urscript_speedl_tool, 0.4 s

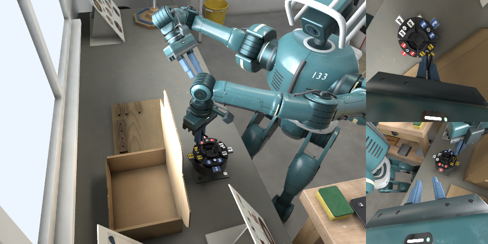R 52 601 832, 53 70 -48, -68 0 -74, 28. L 64 708 624, 0 100 -1, -67 0 -75, 5. Base. Camera 878, 1 71 70, 100 -2 0

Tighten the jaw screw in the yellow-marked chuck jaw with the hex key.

speedl(in_tool([0.000, 0.000, 0.000, 0.00, 0.00, 0.00]), a=5) # right
rq_move(191) # right
speedl(in_tool([0.000, 0.000, 0.025, 0.00, 0.00, 0.02]), a=5) # left
rq_move(255) # left
set_base([0.000, 0.000, 0.000])
